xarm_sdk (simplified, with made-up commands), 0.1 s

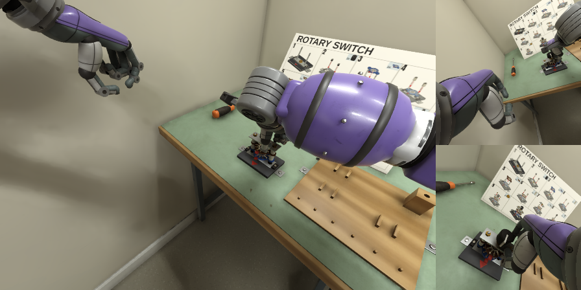R 568 57 65, 5 -2 -100, 93 -37 5, 8, tips 18 31 106, 18 64 107, 7 44 74, -10 40 66. L 401 335 235, 0 0 -100, -100 7 0, 7, tips 18 -31 107, 18 -63 108, 6 -43 74, -10 -40 66. Base. Head 25 42. Camera 181 35 394, 67 31 -67, 42 -91 0
right.set_servo_cartesian([568.2, 57.0, 64.6, 177.1, 0.0, 68.4])
right.set_gripper_position(68)
right.move_thumb(17.8, 31.2, 105.9)
right.move_index(17.8, 64.0, 107.5)
right.move_middle(6.6, 43.7, 73.8)
right.move_ring(-10.0, 40.1, 66.1)
left.set_servo_cartesian([400.7, 334.6, 234.9, -179.9, 0.1, -94.2])
left.set_gripper_position(59)
left.move_thumb(17.8, -31.2, 106.6)
left.move_index(17.8, -62.5, 107.8)
left.move_middle(6.3, -43.4, 73.9)
left.move_ring(-9.8, -40.3, 65.8)
base.move(0.0, 0.0, 0.0)
head.move(25.0, 42.0)

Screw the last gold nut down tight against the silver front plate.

right.set_servo_cartesian([567.9, 54.7, 64.6, 177.1, 0.0, 78.5])
right.set_gripper_position(26)
right.move_thumb(17.9, 34.2, 104.9)
right.move_index(18.3, 60.5, 106.5)
right.move_middle(6.6, 43.7, 70.8)
right.move_ring(-10.0, 40.1, 63.1)
left.set_gripper_position(58)
left.move_thumb(17.7, -31.3, 106.6)
left.move_index(18.1, -63.1, 107.6)
left.move_middle(6.3, -43.6, 73.9)
left.move_ring(-9.8, -40.4, 65.5)
base.move(0.2, 0.0, 0.0)
